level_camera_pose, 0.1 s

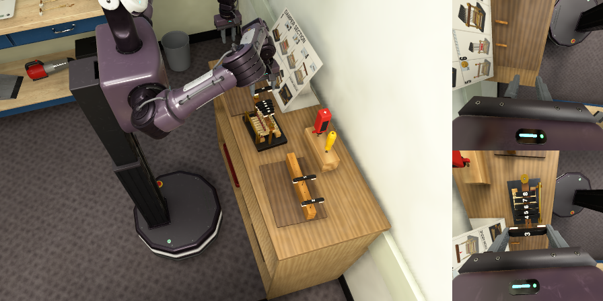R 103 977 931, 1 100 -1, -94 1 -33, 76. L -31 969 1240, 0 100 0, -95 0 -32, 33. Base. Camera 1229, -4 83 55, 100 4 0
R526744483501600499406501467076 L492742560500600500405500468033 B500500500

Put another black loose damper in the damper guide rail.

R526746483501600499406501467070
